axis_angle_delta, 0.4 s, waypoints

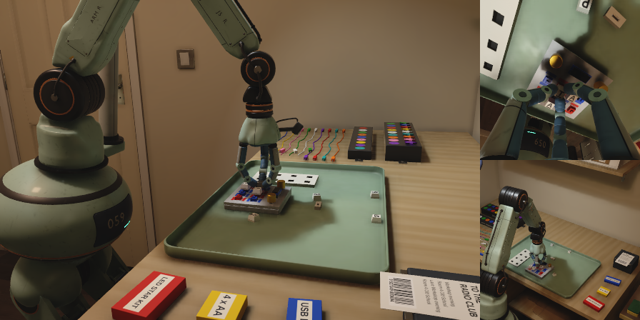R 395 84 53, 0 0 -100, 3 -100 0, 14, tips 0 -13 146, 13 7 146, -14 8 146. Base. Camera 644 -768 352, -32 91 -27, 95 32 -4

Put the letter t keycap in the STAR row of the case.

position: 0.0 0.0 -0.6; rotation: -0.12 -0.81 0.58 0.2; gripper: 0.0; thumb: 0.0 0.5 -0.2; index: -0.8 -0.4 -0.4; middle: 0.9 -0.4 -0.4
base: 0.0 0.0 0.0
